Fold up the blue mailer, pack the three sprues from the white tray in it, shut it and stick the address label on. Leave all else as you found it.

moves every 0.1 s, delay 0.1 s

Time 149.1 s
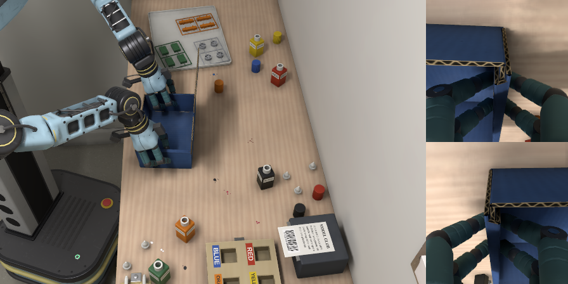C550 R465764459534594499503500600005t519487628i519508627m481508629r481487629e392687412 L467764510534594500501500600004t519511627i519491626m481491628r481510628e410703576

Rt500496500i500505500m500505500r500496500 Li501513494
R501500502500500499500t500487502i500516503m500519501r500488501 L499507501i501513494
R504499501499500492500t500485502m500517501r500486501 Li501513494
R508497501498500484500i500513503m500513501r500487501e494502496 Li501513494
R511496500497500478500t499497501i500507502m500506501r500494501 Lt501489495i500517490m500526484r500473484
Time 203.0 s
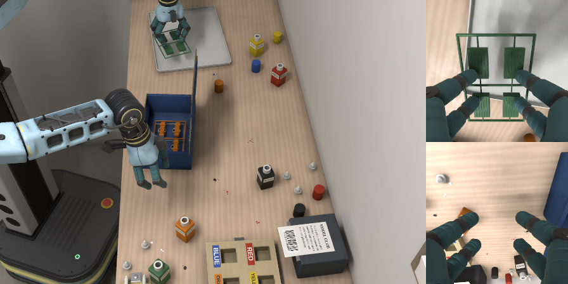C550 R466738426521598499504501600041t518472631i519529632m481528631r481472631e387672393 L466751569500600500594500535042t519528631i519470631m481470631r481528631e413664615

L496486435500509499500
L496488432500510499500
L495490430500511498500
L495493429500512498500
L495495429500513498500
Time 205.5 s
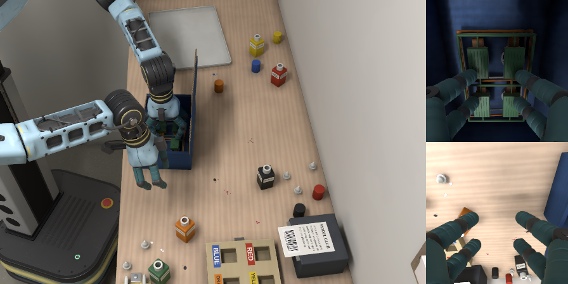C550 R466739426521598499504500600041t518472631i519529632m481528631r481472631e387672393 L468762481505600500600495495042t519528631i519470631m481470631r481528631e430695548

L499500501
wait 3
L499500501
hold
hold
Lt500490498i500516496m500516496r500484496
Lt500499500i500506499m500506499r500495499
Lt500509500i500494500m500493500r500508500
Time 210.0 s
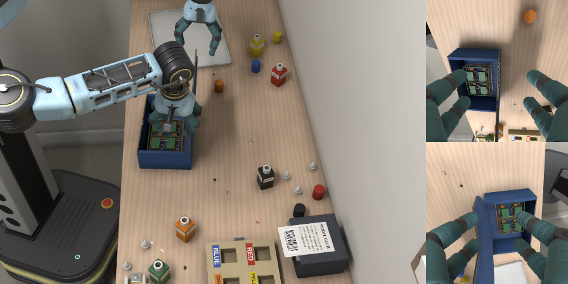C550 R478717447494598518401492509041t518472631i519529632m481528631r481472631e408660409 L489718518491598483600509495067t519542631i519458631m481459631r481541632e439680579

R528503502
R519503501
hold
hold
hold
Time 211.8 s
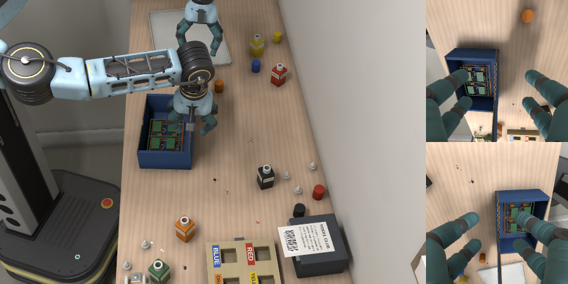C550 R487719448493598518400492504038t518473631i519527631m481527631r481473631e415657423 L489719517491598483600508495057t519536631i519463631m481464631r481537631e439680578

R496526505t500509498i500486496m500487496r500514496 L496527495t500499500i500502500m500502500r500498500
R496526505t500498501i500505501m500504501r500496501 L496526495t500495499i500507499m500507499r500492499
R496525505i500506502r500495502 L496525496t500496500i500505500m500504500r500495500
R496518503 L497517497r500495500
Ri500504501 Lt500497499i500504499m500505499r500496499
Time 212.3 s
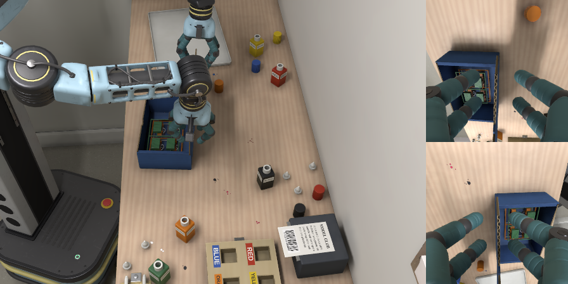C550 R486729450493598518400493504030t518476631i519522630m481522630r481478630e415661426 L488729516492598483600508495037t519526631i519474631m481474631r481527631e437683578

L498503498t500493498i500510498m500512497r500490498
L498501499t500499500i500500501m500500499r500499500
Lt500502501i500498501m500497501
hold
Rt500504500i500495500m500496500r500505500 Lt500496500i500505500m500503501r500497501
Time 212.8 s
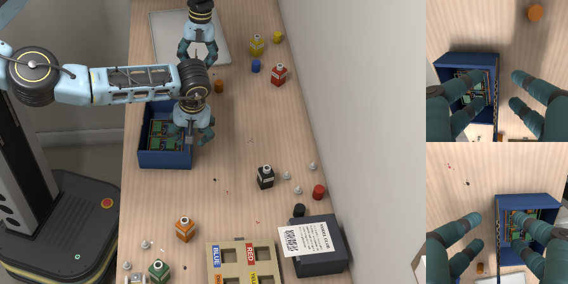C550 R486731450494598518400493503033t518475631i519525631m481525631r481476631e414663427 L488731515492598483600507495032t519524631i519476631m481477631r481523631e437684577

Lt500495500i500505500
Rt500504500r500506500 Lt500495500i500505500m500505500
Rt500504500i500495500m500496501r500506500 Lt500495500i500505500m500505500r500495500
Rt500504500i500495500m500496501r500505500 Lt500495500i500505500m500505500r500494500
Rt500504500i500495500m500496500r500506500 Lt500495500i500505500m500505500
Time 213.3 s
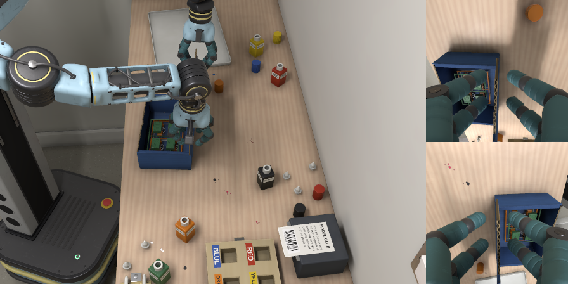C550 R486731450494598518400493504022t518481631i519519631m481520631r481482631e414663427 L488731515492598483600507495020t519518631i519482631m481482631r481519631e437684577

Rt500504500i500495500m500495500r500506500 Lt500495500i500505500m500505500r500495500
Rt500504500i500495500m500494500r500505500 Lt500495500i500505500m500505500r500495500
Rt500504500i500495500r500506500 Lt500495500i500505500m500505500r500495500
Rt500504500i500495500m500495500r500506500 Lt500495500i500505500m500505500r500495500
Rt500504500i500495500m500495500r500506500 Lt500495500i500505500m500505500r500495500
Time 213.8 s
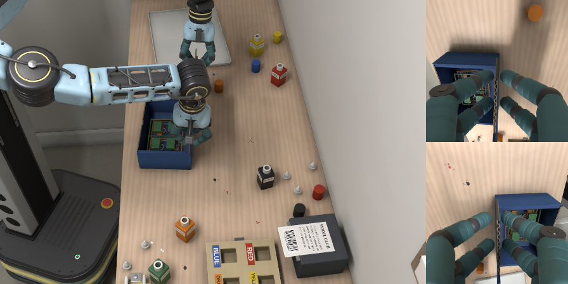C550 R486731450494598518400493504009t518487631i519512631m481513631r481490631e414663427 L488731515492598483600507495005t519510631i519489631m481489631r481511631e437684577

Rt500504500i500495500m500495500r500505500 Lt500495500i500505500m500505500r500495500
Rt500504500i500498500m500495500r500501500 Lt500499499i500501499m500502499r500498499
Rt500504500i500501500m500494500 Lt500495497i500508496m500508496r500493496
Rt500505500m500500499 Lt500491495i500515492m500515492r500486493
Rt500502499i500493498m500494497r500508497 Lt500488494i500519490m500519490r500482490
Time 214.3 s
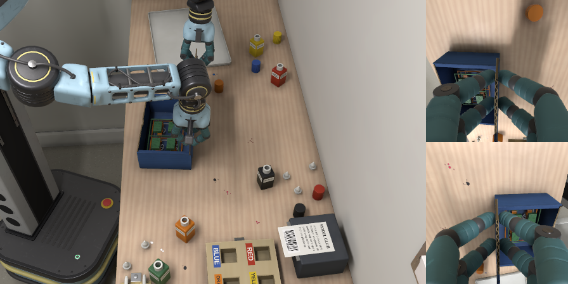C550 R486731450494598518400493504001t518492631i519509631m481509632r481492632e414662427 L488731515492598483600507495000t519507631i519492631m481492631r481507631e437684577

Rt500506496i500485493m500487493r500516492
Rt500509494i500478488m500479489r500522488 Lr500483491
Rt500511494i500480489
Rt500510495i500481490
Ri500482491
hold
Rr500520489
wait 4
L498498499
hold
hold
hold
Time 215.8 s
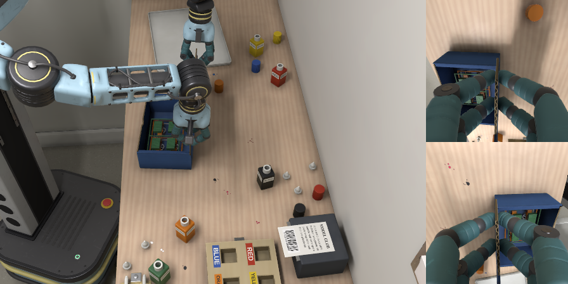C550 R486731450494598518400493504000t518493630i519507631m481508631r481494631e414663427 L488731515492598483600507495000t519507630i519493630m481493630r481506630e437684577

R493499500499507497500e493503480 L493499500500492497500
R488499501499515493500e484507460 L488499500500485493500
R482500501500520491500 L484499499500480491500
R479499501501522490500 L482499499499478490500
R480500502501523491500 L482499498499477491500
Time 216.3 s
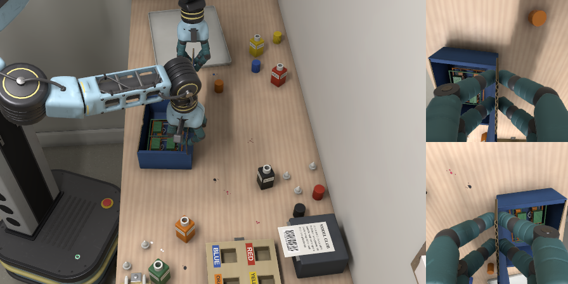C550 R483731450503599517402500519000t518493630i519506630m481508631r481494631e410664417 L485731515501598483599500511000t519507630i519493630m481493630r481506630e434685581

R482500503501524492500 L484500498498476492500
R485501504502524493500 L485501498498476493500
R486502505503525494500 L486502497497475493500
R487502505504525494500 L487502496497475494500
R487502505504525494500 L487501496496475494500
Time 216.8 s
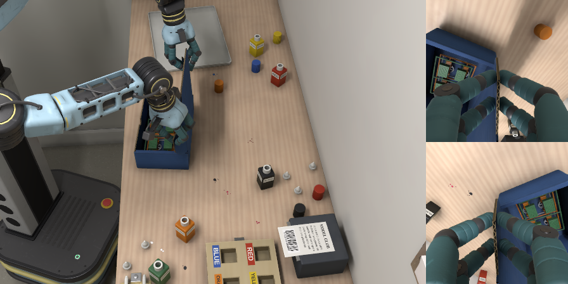C550 R477732451519597514414510550000t518492630i519506630m481508631r481494631e402668405 L480732515518597484590491543000t519507630i519494630m481493630r481506630e427688586

R488502506504525495500 L488501495496475495500
R489502507504525495500 L488502495495475495500e485513495
R490502507505525495500 L489502494495475495500e484514493
R490503507505524494500 L489503494495476495500e484514492
R490503507506524494500 L489503493495476495500
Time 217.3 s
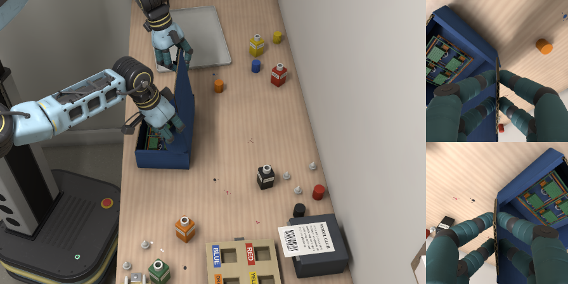C550 R473732453531595510437512576000t518492630i519506630m481508631r481494631e396671401 L476732513530595487569488571000t519507630i519494630m481493630r481507630e421693585

R490503507506524494500 L490503493494476494500
R491503508506524494500 L490503493494476494500
R492504508506524494500 L490503493493476494500
R492504508507524494500 L491503492493476494500
R493504509507524494500 L492503492493476494500
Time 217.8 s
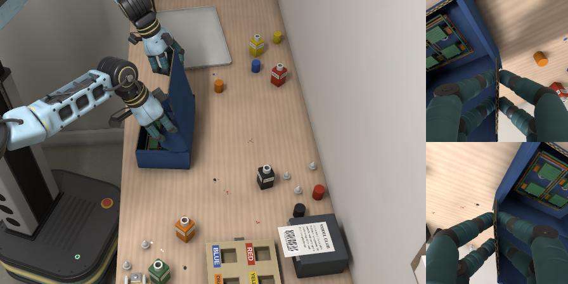C550 R470734456541591505466510594000t518492630i519506630m481508631r481494631e392676400 L472734511540591491541490591000t519507630i519494630m481493630r481507630e415698582

R493504508508524494500 L492503492492476494500
R493504509508524494500i500484492 L492503492492477494500
R493504508508522493500 L492504493492478493500
R492505508507520491500 L491505493492480492500
R490509506505515486500 L488509495494484487500
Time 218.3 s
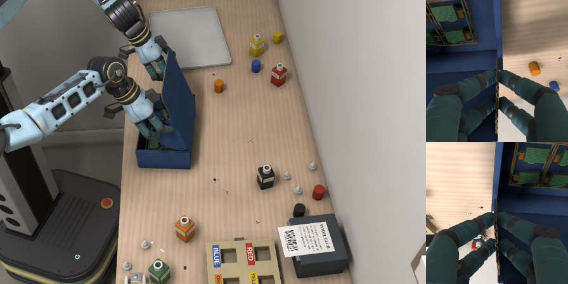C550 R467735458549587500498501600000t518492630i519506630m481507631r481494631e389681402 L470735508549587497510499600000t519507630i519494630m481493630r481507630e408702577

R487513504503510481500 L485513497495490482500
R484517502501505478500 L483516498497495478500
R483519502500502476500e470516496 L482518499498499475500
R484520501499500475500 L483520500499501474500
R485522501498499474500 L485521501500502474500
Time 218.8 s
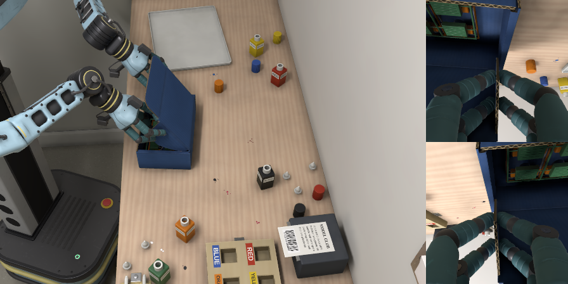C550 R463740460570571496510496599000t518492630i519506630m481508631r481494631e380688402 L465740507571571499498504600000t519507630i519494630m481493630r481507630e399704578

R486523500497498474500 L486522501501503475500
R487521500497497477500 L488520501501503477500
R493510500498498490500 L493509501501502490500
R500497500499498504500 L500495500501501504500
R506486500499499515500 L506485500501501515500
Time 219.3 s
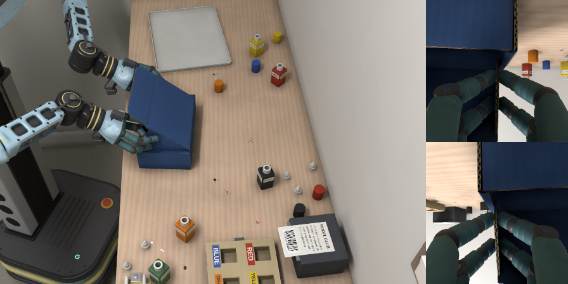C550 R459746459587549496506497600000t518492630i519506630m481508631r481494631e370694403 L461746508587549498501502600000t519507630i519494630m481493630r481507630e393704581

R508483500499498520500 L509482500502502519500
R506486501500498516500 L507485500501502516500
hold
R500496501
R499498501500500501500
